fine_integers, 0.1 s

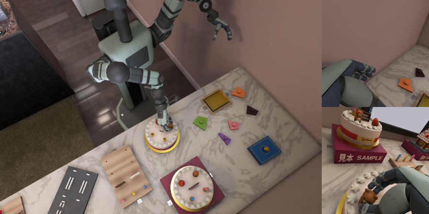R 501 -85 118, 36 24 -90, 56 -83 1, 27, tips 13 18 104, 20 58 106, 5 59 106, -8 36 47. L 336 449 264, 59 -48 -65, -52 -84 15, 81, tips 13 10 103, 18 -89 104, 3 -89 105, -11 -90 102. Base. Camera 799 -333 1133, -37 25 -90, 64 77 -5
50107,-8536,11758,-28197,-8566,-6467,2736,1254,1824,10441,1999,5782,10572,472,5857,10552,-833,3631,4662,33634,44949,26443,24980,-6205,10645,8060,1259,1028,10332,1775,-8898,10428,335,-8947,10526,-1057,-9014,10208,0,0,0

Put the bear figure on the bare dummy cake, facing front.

49594,-9122,15205,-28153,-8689,-6414,3483,1254,1624,10441,1990,6357,10569,470,6296,10553,-833,3531,5162,33570,44941,26465,24992,-6218,10656,8060,1259,1027,10332,1775,-8897,10428,335,-8946,10526,-1057,-9014,10208,-13,-10,-1
